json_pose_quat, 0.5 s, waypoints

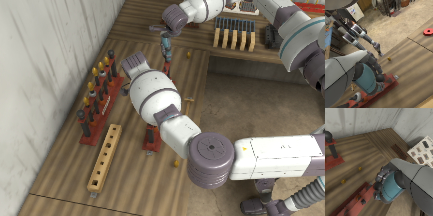R 537 -552 206, 0 25 -97, -2 -97 -25, 31, tips 22 32 153, 34 83 155, 9 83 155. L 666 -186 207, 24 -11 -96, 87 -42 26, 30, tips 21 -34 152, 34 -84 154, 9 -84 155. Camera 724 554 1172, -9 -63 -77, -99 15 0
{"right": {"position": [0.537, -0.552, 0.206], "rotation": [0.127, -0.992, 0.011, 0.002], "gripper": 0.031, "thumb": [0.022, 0.032, 0.153], "index": [0.034, 0.083, 0.155], "middle": [0.009, 0.083, 0.155]}, "left": {"position": [0.666, -0.186, 0.207], "rotation": [0.111, 0.840, 0.525, 0.074], "gripper": 0.030, "thumb": [0.021, -0.034, 0.152], "index": [0.034, -0.084, 0.154], "middle": [0.009, -0.084, 0.155]}}

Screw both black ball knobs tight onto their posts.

{"right": {"rotation": [0.112, -0.863, -0.489, 0.063], "gripper": 0.034, "index": [0.034, 0.086, 0.155], "middle": [0.009, 0.086, 0.155]}, "left": {"position": [0.667, -0.185, 0.207], "rotation": [0.060, 0.463, 0.877, 0.117], "gripper": 0.033, "thumb": [0.021, -0.032, 0.152], "middle": [0.009, -0.085, 0.154]}}
